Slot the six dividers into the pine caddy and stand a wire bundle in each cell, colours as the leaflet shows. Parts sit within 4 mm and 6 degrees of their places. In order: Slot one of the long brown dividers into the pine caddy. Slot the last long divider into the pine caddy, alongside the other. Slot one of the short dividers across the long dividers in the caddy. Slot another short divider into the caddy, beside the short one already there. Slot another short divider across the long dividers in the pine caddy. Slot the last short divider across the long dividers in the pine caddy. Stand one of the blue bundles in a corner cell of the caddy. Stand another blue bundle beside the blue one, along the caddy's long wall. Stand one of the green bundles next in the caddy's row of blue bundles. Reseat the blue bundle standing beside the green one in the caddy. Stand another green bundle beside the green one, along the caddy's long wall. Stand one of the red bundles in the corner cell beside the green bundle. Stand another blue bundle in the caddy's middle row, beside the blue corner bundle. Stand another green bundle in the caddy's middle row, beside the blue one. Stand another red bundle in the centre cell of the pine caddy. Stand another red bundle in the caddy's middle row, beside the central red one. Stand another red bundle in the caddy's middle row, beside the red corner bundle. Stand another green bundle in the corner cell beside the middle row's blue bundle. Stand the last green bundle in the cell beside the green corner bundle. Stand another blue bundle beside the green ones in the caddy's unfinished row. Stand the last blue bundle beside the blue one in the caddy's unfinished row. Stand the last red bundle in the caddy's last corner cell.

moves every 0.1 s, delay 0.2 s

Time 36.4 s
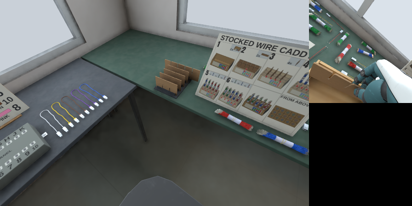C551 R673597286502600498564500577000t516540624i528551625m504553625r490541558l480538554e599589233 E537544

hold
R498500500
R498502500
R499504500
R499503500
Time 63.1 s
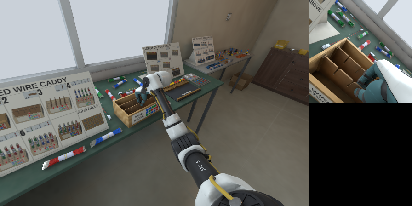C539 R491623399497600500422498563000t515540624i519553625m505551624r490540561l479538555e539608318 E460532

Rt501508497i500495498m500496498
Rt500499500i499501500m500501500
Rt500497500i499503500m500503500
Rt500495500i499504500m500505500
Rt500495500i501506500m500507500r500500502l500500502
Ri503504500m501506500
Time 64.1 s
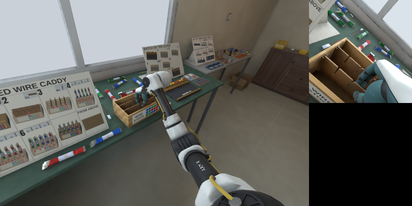C539 R491623399497600500423498563012t515533624i522560625m506560625r490540564l479538558e539608318 E460532

Rl500501501
hold
Rl500501501
R500492499t500495500i500506500m500505500
R500482499
R501473497501500501500
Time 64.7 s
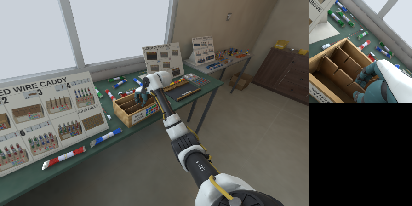C539 R491623399497600499423498563014t515532624i524561625m507561626r490540566l478539559e538608318 E460532

R502469493501501502500
R504473482502502503500
R506481467502502504500
R508491454
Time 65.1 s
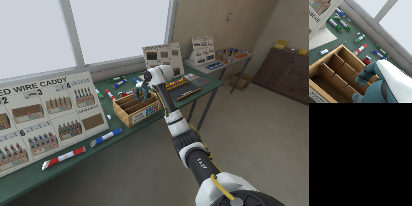C539 R492612397495600501423495564022t515528624i524566625m507565626r490540566l478539559e542606319 E460532

R508495446499500501500
R506499446498499499500
R505500450498498498500
R503500458498498497500
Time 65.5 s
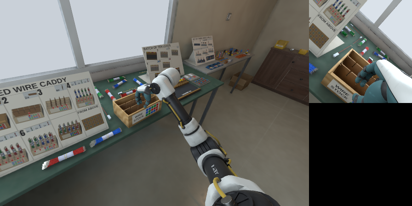C539 R494610377493600502424493565022t515528624i524566625m507565626r490540566l478539559e562608313 E460532

R503500467498499497500
R501500478498499498500
R501499489
hold
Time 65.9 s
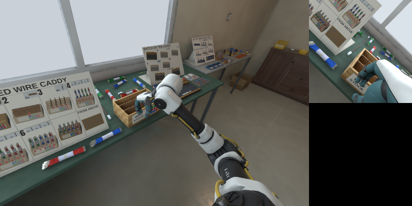C539 R496610364497600500423497563022t515528624i524566625m507565626r490540566l478539559e573605310 E460532

hold
hold
hold
B500500501
B501505508
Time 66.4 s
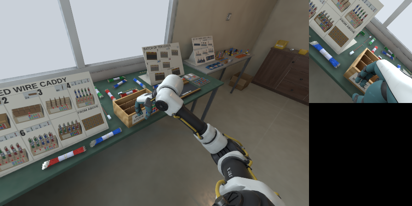C539 R496610363497600500422498563022t515528624i524566625m507565626r490540566l478539559e574604310 E460532

B502514520
B502524535
B502533548
B503541559
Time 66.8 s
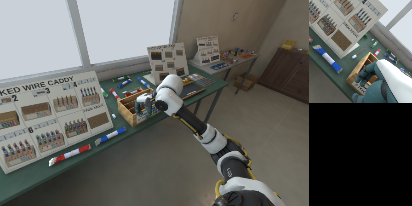C539 R495611362497600499422498563022t515528624i524566625m507565626r490540566l478539559e575604309 E460532

R498498498 B504546567
B503548571
B503549572
B503548571
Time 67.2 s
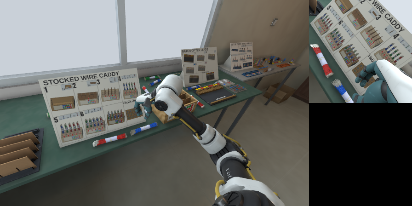C539 R496611362497600500422498563022t515528624i524566625m507565626r490540566l478539559e574604309 E460532

B503545567
B503539558
B502531547
B502522533
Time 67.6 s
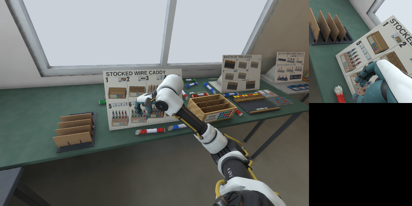C538 R497610363497600500422498563022t515528624i524566625m507565626r490540566l478539559e575604310 E460532

B501513519
hold
hold
hold
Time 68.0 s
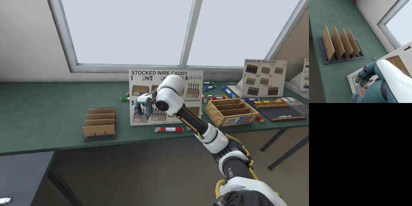C538 R497611363497600500422498563022t515528624i524566625m507565626r490540566l478539559e576603310 E460532

hold
hold
hold
hold
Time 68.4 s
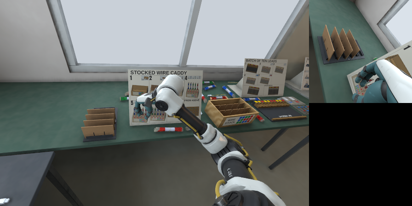C539 R496611363497600500422498563022t515528624i524566625m507565626r490540566l478539559e574604310 E460532

hold
R493497502500502503500
R485496506501505506500
R477496509501507509500
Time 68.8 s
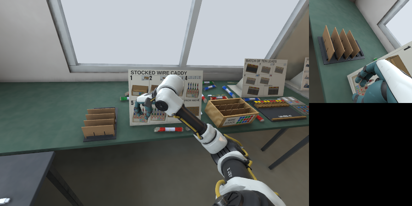C539 R495610363496600500423497564022t515528624i524566625m507565626r490540566l478539559e572605310 E460532

R471495512501509510500
R466494514501512511500
R461493515500514512500
R458492514498516511500
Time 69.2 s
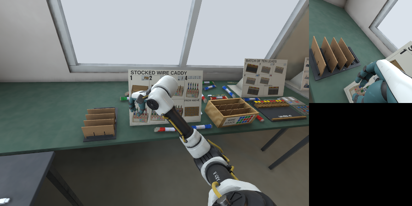C539 R484609369482598502433486573022t515528624i524566625m507565626r490540566l478539559e553617308 E460532

R456492513496516509500
R452493513495517506500
R451494513495518502500
R453496511494517497500
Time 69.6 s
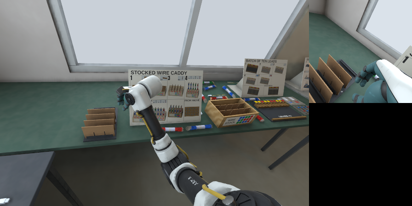C539 R465607375469595502453483587022t515528624i524566625m507565626r490540566l478539559e522621305 E460532

R456499510495516493500
R463502508496514489500
R468505506497512486500
R477507503499509485500
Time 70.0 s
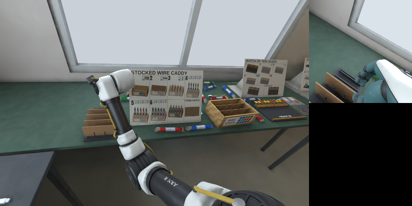C539 R448607380477597500473493596022t515528624i524566625m507565626r490540566l478539559e495611301 E460532

R484509501500507486500
R491509500500505489500
R494506499500503492500
R497503499
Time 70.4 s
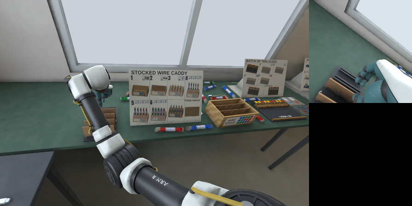C539 R442611381496600499482500598022t515528624i524566625m507565626r490540566l478539559e484603299 E460532

R499499499501500498500
R501498499
hold
hold
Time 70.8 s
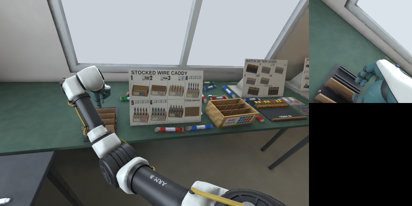C539 R441612381500600500483500599022t515528624i524566625m507565626r490540566l478539559e483602298 E460532

hold
R499506498t500504500i500496500m500496500
R499514498t501507498i499497499m500496498r500500499
R500521498t500503500i500496500m500497500r501500500
R500521499500500501500t501507498i500497499m500496498r500500499
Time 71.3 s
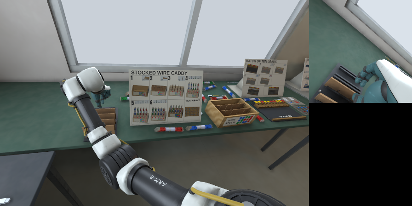C539 R441615381500600500483500599016t515532624i524563625m507562625r490540566l478539559e483604297 E460532

R500518499t500499501i500499500m500500501r500500501
R500512499t500504499i500498499m500497499r499500499l501500499
R500505498t500496501i500502501m500501501r500500501l501500500
Rt500498501i500501501
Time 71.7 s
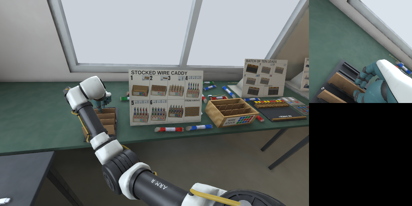C539 R441623381499600500483500599010t515535623i524560624m507559625r490540566l479539559e485607296 E460532

Rm500502501
hold
R500499499
Rt500505500i500494500m500495500
hold
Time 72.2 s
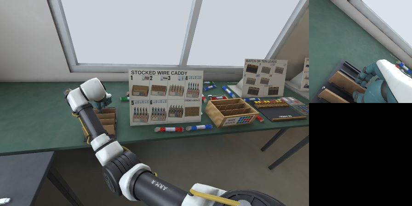C539 R441624381499600500483500599014t515533624i523562626m507561626r490540566l479539559e485608295 E460532

Rt500505500i500494500m500494500
Rt500505500i500494500m500494500
Rt500504500i500494500m500494500
Rt500502499i500496499m500499499
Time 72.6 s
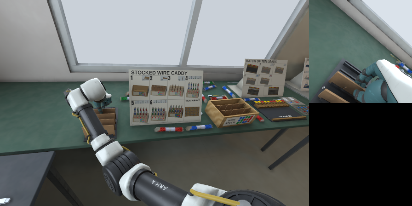C539 R441624381499600500483500599002t515538625i524555626m507555626r490540566l479539559e485608296 E460532

Rt501512495i498494497m499495496r500500498l500500499
Rt503525489i497489494m499490493r500500497l500500497
Rt504533483i496487492m498486492
Rt504532484i497486492r500500497
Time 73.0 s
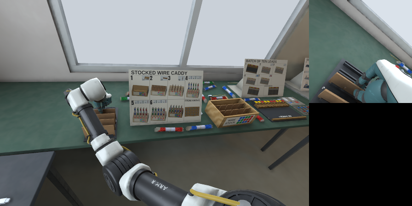C539 R441624381499600500483500599000t515539624i523552626m507552624r490540565l479539558e485608295 E460532

Ri497484492r500500497l501501498
Ri497485493m496486493r500500497l501501498
Rr500500497l500501498
hold
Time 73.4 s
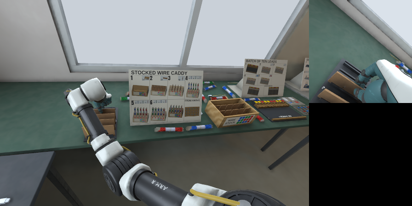C539 R441624381499600500483500599000t516540624i523552625m509552624r490540561l479540555e485608296 E460532

Rr500500497l500500498
Rl502497500
hold
hold
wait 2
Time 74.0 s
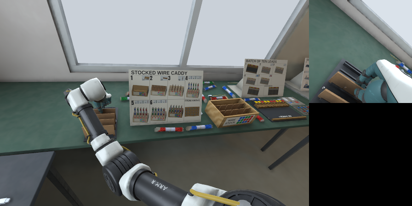C539 R441624381499600500483500599000t515540624i523552625m506552625r491540558l480538554e485608296 E460532

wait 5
R500487498
R500474498
R500458499
R500450499
R503444499500500501500
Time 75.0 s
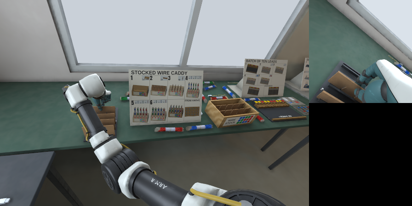C539 R441613381499600500483500599000t515540624i523552625m506552625r491540558l480538554e484604297 E460532

R507442499500500503500
R517444501501500506500
R526445503502500508500
R536451505504500508500
